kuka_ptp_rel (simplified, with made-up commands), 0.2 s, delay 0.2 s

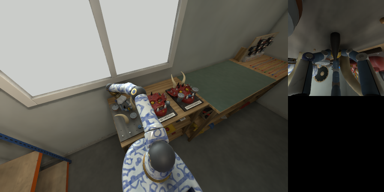R joints -164 -78 -128 56 -61 106 114, 541 -32 890, -52 -37 -77, 19 -93 32, 26, tips 0 -22 146, 19 11 147, -17 9 145. Torso joints 586. Base. Camera 10 112 1611, 60 -34 -72, -49 -87 0

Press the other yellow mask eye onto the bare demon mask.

PTP_REL {A1 0.09, A2 0.06, A3 0.01, A4 0.10, A5 0.00, A6 -0.01, A7 -0.01}
GRIP(10.9)
